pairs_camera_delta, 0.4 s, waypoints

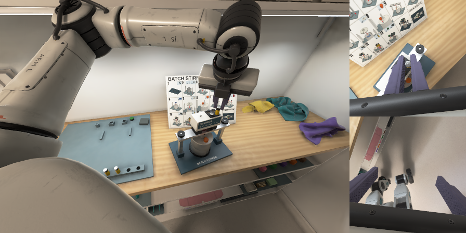R 393 172 152, 0 77 64, 53 55 -65, 128. L 162 -42 422, 23 36 90, 91 25 -34, 13. Base. Head 33 40. Camera 1359, 0 -77 -64

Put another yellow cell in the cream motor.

L: position x=+0 y=+8 z=+7 grip=-13 | base forward=+0 left=+0 turn_left=+0.0
